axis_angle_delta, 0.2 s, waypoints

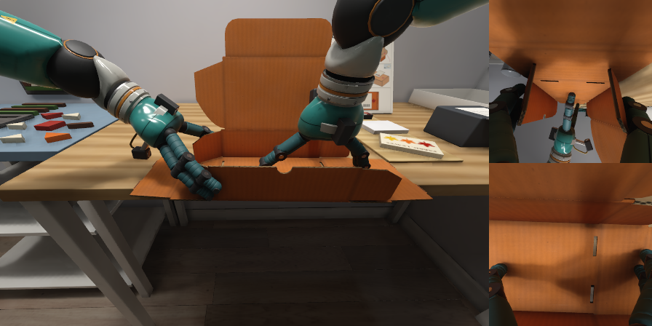R 470 -125 804, 22 0 -98, 7 -100 1, 126, tips 0 -95 132, 12 97 132, -12 95 133. L 462 47 831, -5 -79 -61, 100 -6 0, 126, tips 0 82 141, 12 -72 146, -12 -76 145. Base. Head 0 32. Camera 192 0 997, 85 0 -53, 0 -100 0

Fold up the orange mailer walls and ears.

right position: -0.8 -1.3 2.9; rotation: 0.54 0.54 -0.65 4.6; thumb: 0.0 1.1 0.6; index: 0.0 0.1 0.0; middle: 0.0 -0.8 0.5
left position: 0.2 0.0 -0.3; rotation: 0.19 0.41 0.89 0.2; thumb: 0.0 -0.1 0.0; index: 0.0 0.4 0.1; middle: 0.0 -0.1 0.0
base: 0.0 0.0 0.0
